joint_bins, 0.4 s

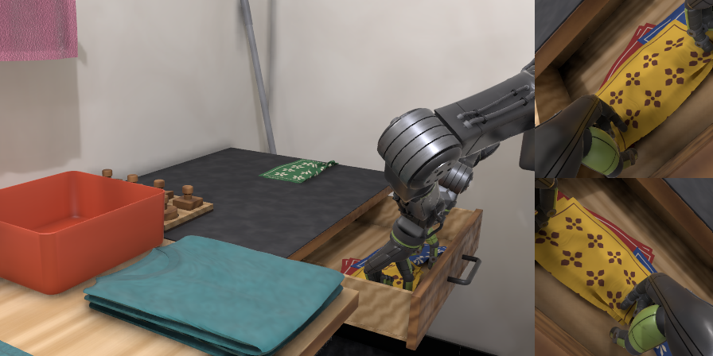R joints 49 16 -98 110 25 -83 89, 291 39 655, -26 -1 -96, 94 21 -26, 17, tips 15 25 124, 15 69 125, 6 44 70, -10 41 64, -22 40 56. L joints 66 66 -120 129 -161 53 -92, 276 237 656, -27 -2 -96, -96 10 27, 16, tips 15 -25 124, 15 -69 125, 7 -44 73, -10 -40 63, -22 -40 57. Torso joints 343. Base. Camera -82 1258 1201, 53 -80 -27, -83 -56 2

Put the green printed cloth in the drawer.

130 128 127 130 130 127 129 46 128 128 128 128 128 128 128 128 130 128 127 129 128 128 129 129 129 128 129 129 129 127 40 128 128 128 128 129 128 128 129 129 128 128 129 128 128 129 127 128 128 128
